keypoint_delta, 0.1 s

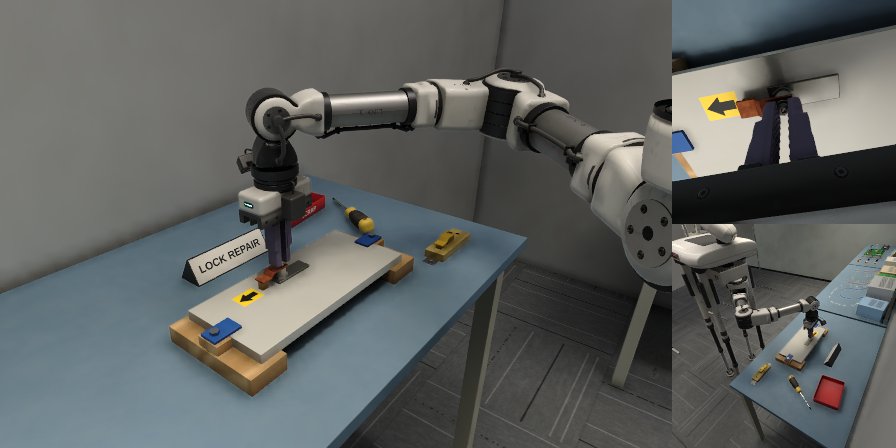R -87 373 664, 0 100 0, 60 0 80, 9. Base. Camera 459, 0 43 90, 100 -1 0

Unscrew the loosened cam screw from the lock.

R499500500510500479489500522 B500500500
